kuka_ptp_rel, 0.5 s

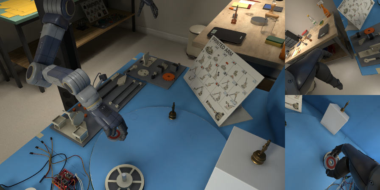R joints 93 46 -59 84 50 -71 -16, 422 -558 174, 0 0 -100, 97 -23 0, 49, tips 14 15 124, 24 78 125, 6 79 125, -10 43 56, -22 42 51. L joints -4 91 100 127 -53 -102 -122, 317 391 253, 0 0 -100, -100 0 0, 96, tips 15 12 123, 21 -106 124, 4 -106 125, -13 -107 122, -28 -104 102. Torso joints 624. Base. Camera 663 -1055 816, -20 74 -65, 97 25 -1

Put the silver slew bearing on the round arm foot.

R: PTP_REL {A1 0.40, A2 -0.19, A3 -0.06, A4 0.71, A5 -0.10, A6 -0.27, A7 0.12}
R: GRIP(34.3)
L: PTP_REL {A1 0.69, A2 -0.08, A3 0.01, A4 -0.09, A5 -0.08, A6 -0.46, A7 -0.44}
SET_base({forward 42.8, left -88.5, turn_left 5.95})
